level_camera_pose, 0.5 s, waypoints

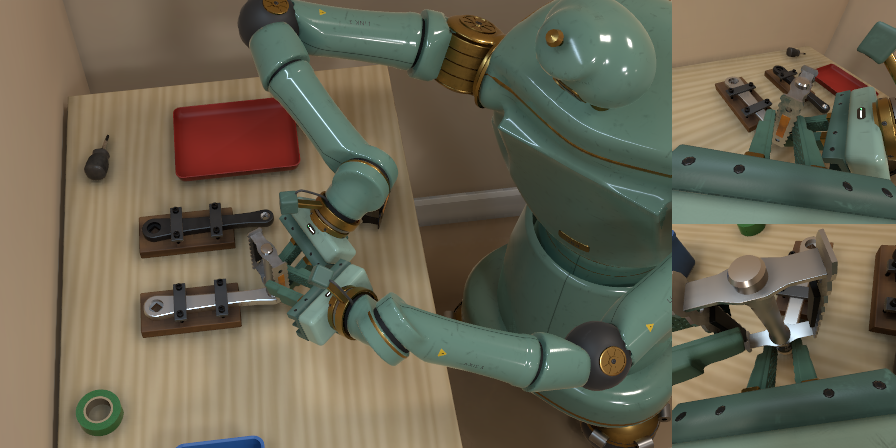R -115 1368 873, -61 71 -36, -52 -2 85, 19. L -104 1306 836, -71 38 60, 64 -1 77, 23. Camera 2216, -2 81 58, 100 2 0
R471842468439571464448498585019 L474827459429538560564499577023

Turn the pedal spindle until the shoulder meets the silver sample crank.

R471842467429570491487500599011 L470827459439538570575499566019
